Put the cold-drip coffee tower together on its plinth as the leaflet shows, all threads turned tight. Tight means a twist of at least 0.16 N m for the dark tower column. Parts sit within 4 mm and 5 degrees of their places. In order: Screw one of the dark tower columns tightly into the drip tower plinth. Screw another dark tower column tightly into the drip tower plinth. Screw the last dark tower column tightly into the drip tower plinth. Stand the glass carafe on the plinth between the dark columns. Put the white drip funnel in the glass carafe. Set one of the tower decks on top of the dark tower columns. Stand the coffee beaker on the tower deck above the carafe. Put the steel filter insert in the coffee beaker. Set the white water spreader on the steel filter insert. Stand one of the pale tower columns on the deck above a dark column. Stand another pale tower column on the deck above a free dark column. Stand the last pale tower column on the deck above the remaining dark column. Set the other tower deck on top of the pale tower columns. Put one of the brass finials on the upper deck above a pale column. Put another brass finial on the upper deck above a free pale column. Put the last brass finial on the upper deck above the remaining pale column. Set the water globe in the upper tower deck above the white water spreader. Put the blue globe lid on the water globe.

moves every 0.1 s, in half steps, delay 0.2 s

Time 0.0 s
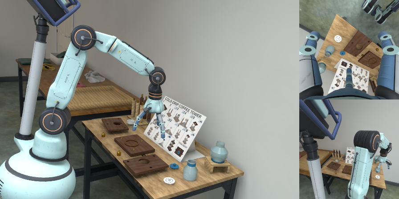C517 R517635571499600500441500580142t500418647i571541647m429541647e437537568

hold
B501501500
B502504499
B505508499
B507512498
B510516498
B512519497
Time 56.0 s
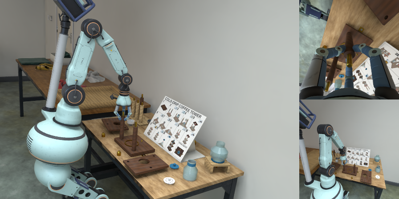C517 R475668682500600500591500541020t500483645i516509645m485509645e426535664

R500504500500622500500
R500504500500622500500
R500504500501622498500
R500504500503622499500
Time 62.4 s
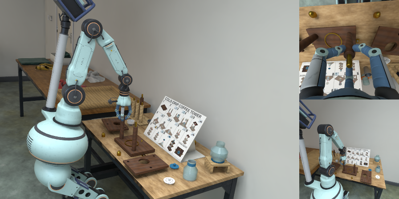C517 R475668682500600500514500599020t500483645i516509646m485509646e426535664

R499498502502620501500
R500498500502618501500
R502496501500620500500
R502496501500620500500
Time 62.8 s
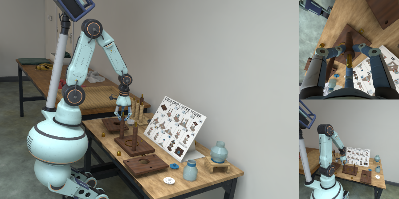C517 R474668682500600500586500551020t500483645i516509646m485509646e426535664

R500498500503622499500
R500498500503618499500
R500496500500618500500
R502496501500618500500i462481468m536477468
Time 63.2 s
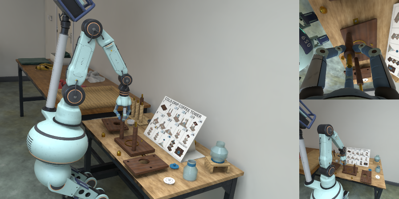C517 R474668682500600500597500475020t500483645i516509646m485509646e426535664

R500498500502618501500
R500498500503620499500
R500496500500622500500
R500496500500620500500
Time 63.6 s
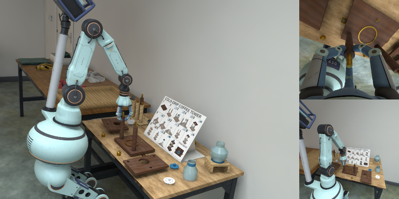C517 R475668682500600500531500405020t500483645i516509646m484509646e426535664

R500498500500620500500
R500498500500620500500
R500496500500610500500
R498496499501570498500
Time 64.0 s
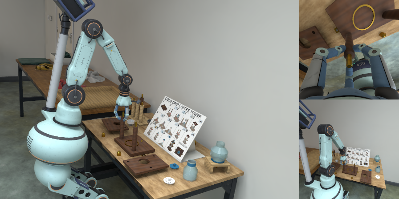C517 R475668682500600500444500417020t500483645i516509646m484509646e427535665

R498498499501524498500
hold
R500496500
Rt500522487i469485478m529481478
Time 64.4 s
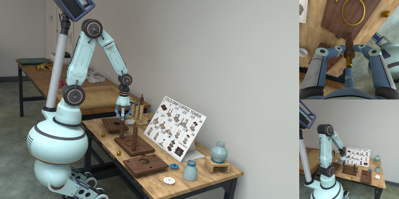C517 R475668682500600500415500447020t500483645i516509646m484509646e426535664

R500498500500498500500t500508496i488494494m511493494
R500498500500496500500t500499500i501500500m499500500
R500498500500494500500t500497500i503501500m498502500
R500498500500486500500t500496500i504502500m497502500
R500498500500448500500
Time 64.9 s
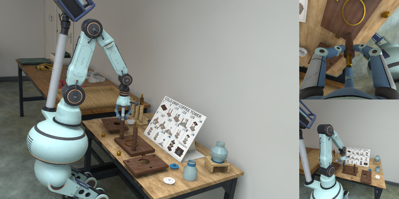C517 R475668682500600500416500446024t500481646i517510646m483510646e426535664

R500500500500406500500
R500500500498386499500t500498500i502501500m498501500
R500500500498380499500t500498501i502501500m498502500
R498500499500382500500t500498501m498501500
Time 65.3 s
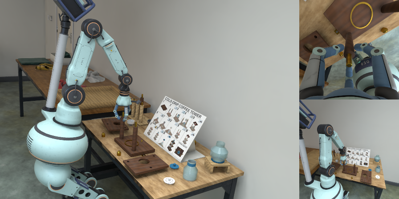C517 R475668682500600500442500419030t500477645i520511646m480511646e426535664

R498500499500384500500t500498501
R500500500500382500500
R500500500498382499500
R500500500498382499500m499501500
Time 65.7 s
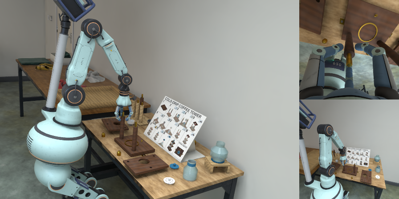C517 R474668682500600500538500407034t500475646i522512646m478512646e426535664

R500500500500382500500
R502500501500382500500
R502500501498384499500
R500500500498380499500
